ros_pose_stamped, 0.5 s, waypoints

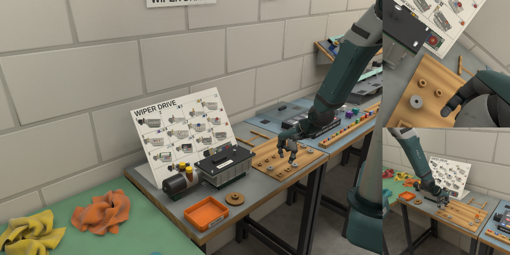R 325 439 923, 0 0 -100, 54 84 0, 18, tips 15 23 124, 15 68 125, 6 44 74. Base. Camera -611 208 1472, 75 52 -41, 56 -83 -4
pose: {position: {x: 0.3251, y: 0.4393, z: 0.9234}, orientation: {x: 0.282, y: 0.959, z: -0.001, w: 0.000}}
gripper: {position: 0.0177}
thumb: {thumb_x: 0.0152, thumb_y: 0.0230, thumb_z: 0.1241}
index: {index_x: 0.0154, index_y: 0.0679, index_z: 0.1251}
middle: {middle_x: 0.0062, middle_y: 0.0436, middle_z: 0.0736}
base: {forward: 0.0000, left: 0.0000, turn_left: 0.000}

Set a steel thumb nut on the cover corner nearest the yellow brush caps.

pose: {position: {x: 0.3793, y: 0.4169, z: 0.8991}, orientation: {x: 0.334, y: 0.942, z: 0.001, w: -0.001}}
gripper: {position: 0.0201}
thumb: {thumb_x: 0.0152, thumb_y: 0.0224, thumb_z: 0.1244}
index: {index_x: 0.0152, index_y: 0.0715, index_z: 0.1254}
middle: {middle_x: 0.0061, middle_y: 0.0436, middle_z: 0.0744}
base: {forward: 0.0003, left: 0.0000, turn_left: 0.000}
